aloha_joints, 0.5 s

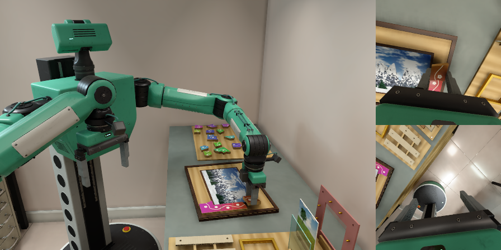R joints 85 49 -58 123 -77 115 -104, 448 -226 292, 0 -1 -100, 0 -100 1, 110. L joints 79 35 -86 82 81 -87 93, 670 203 55, -1 0 -100, 71 -70 -1, 38. Torso joints 557. Base. Camera 981 -581 638, -57 75 -35, 80 60 -1
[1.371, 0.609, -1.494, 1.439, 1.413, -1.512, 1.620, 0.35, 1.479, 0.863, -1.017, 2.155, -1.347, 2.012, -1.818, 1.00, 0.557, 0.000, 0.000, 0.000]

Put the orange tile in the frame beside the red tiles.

[1.368, 0.606, -1.498, 1.437, 1.409, -1.503, 1.624, 0.26, 1.480, 0.863, -1.017, 2.155, -1.346, 2.012, -1.818, 1.00, 0.557, 0.000, 0.000, -0.001]
